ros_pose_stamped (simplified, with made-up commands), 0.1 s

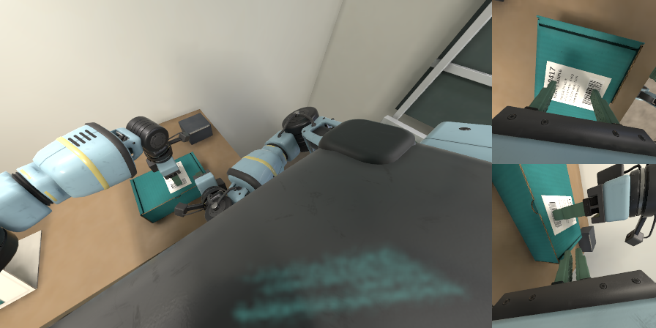R 444 -91 132, 91 -5 -42, 42 -2 91, 8. L 533 -25 97, 10 0 -100, -99 3 -10, 66. Base. Camera 126 -43 586, 48 -35 -80, -59 -81 0
right_pose: {position: {x: 0.4438, y: -0.0915, z: 0.1322}, orientation: {x: 0.613, y: 0.579, z: 0.370, w: 0.391}}
right_gripper: {position: 0.0081}
left_pose: {position: {x: 0.5335, y: -0.0249, z: 0.0967}, orientation: {x: -0.696, y: 0.716, z: -0.034, w: 0.035}}
left_gripper: {position: 0.0656}
base: {forward: 0.0000, left: 0.0000, turn_left: 0.000}

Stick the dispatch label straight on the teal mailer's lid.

right_pose: {position: {x: 0.4441, y: -0.0914, z: 0.1327}, orientation: {x: 0.612, y: 0.579, z: 0.370, w: 0.391}}
right_gripper: {position: 0.0091}
left_pose: {position: {x: 0.5326, y: -0.0243, z: 0.1117}, orientation: {x: -0.696, y: 0.716, z: -0.036, w: 0.037}}
left_gripper: {position: 0.0659}
base: {forward: 0.0000, left: 0.0002, turn_left: 0.000}
